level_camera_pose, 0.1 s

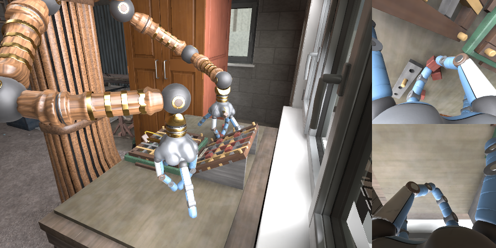R -30 443 571, 0 100 0, 94 0 35, 0, tips 0 -9 178, 131 0 169, 0 8 178, -131 0 169. L 177 487 1050, 0 100 0, -70 0 -71, 21, tips 0 19 179, 144 0 159, 0 -21 179, -143 0 160. Base. Camera 531, 0 38 93, 100 1 0
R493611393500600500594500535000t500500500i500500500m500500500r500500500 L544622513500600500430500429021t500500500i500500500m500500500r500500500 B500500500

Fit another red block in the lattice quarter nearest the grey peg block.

R493611393499600500594501535000t500501499m500497498 L544622513500600500430500429005t500475483i491500507m500535474r508500506
